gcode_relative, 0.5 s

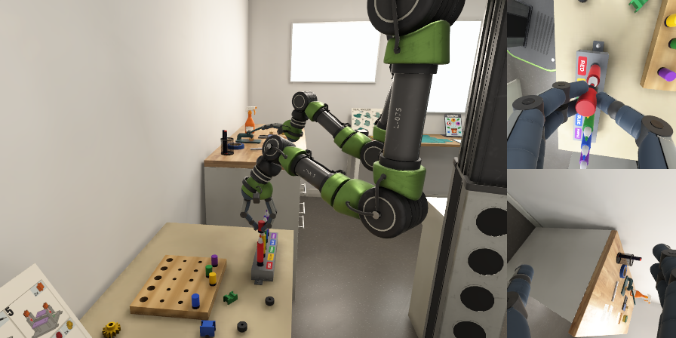R 569 -374 320, 80 -25 -54, 52 -16 84, 126, tips 0 -75 146, 12 74 147, -12 74 147. L 425 82 166, -8 -2 -100, 95 30 -8, 7, tips 0 12 143, 12 -12 145, -12 -14 146. Base. Camera 73 888 594, 40 -87 -28, -91 -42 0

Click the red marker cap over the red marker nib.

T2 G91 G1 X1.3 Y3.1 Z-25.1 A-0.6 B1.4 C0.0 S0.0
T2 M100 (thumb) 0.0 -6.3 -6.1
T2 M100 (index) 0.0 6.2 -4.0
T2 M100 (middle) 0.0 7.1 -5.1
